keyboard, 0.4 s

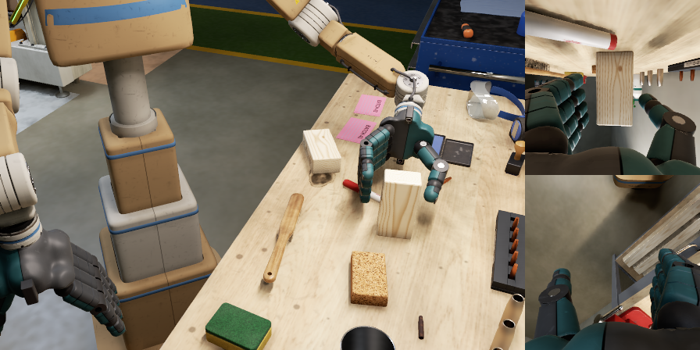R -341 648 529, 0 100 0, 93 0 37, 156, tips 0 -96 181, 43 93 184, 14 93 184, -14 93 184, -43 93 184. L 266 618 835, -26 35 -90, 96 1 -27, 101, tips 0 65 180, 43 -63 184, 14 -63 184, -14 -63 184, -43 -63 184. Camera 715, -1 58 82, 100 1 0

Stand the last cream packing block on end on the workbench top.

R> a1 r1 w1 L> a14 r24 w63 i10 q3 l1 z14
